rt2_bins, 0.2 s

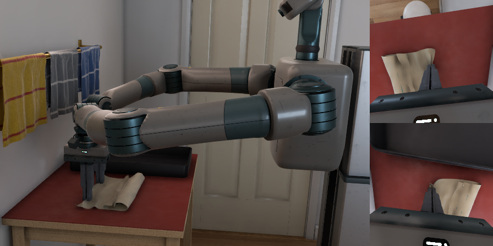R 692 -91 13, 0 0 -100, -100 -3 0, 1. L 687 56 13, 1 0 -100, 100 3 1, 2. Base. Camera 272 1220 539, 10 -97 -23, -99 -11 3

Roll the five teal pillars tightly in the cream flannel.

0 127 128 134 128 127 126 255 128 128 134 128 128 127 253 128 128 128
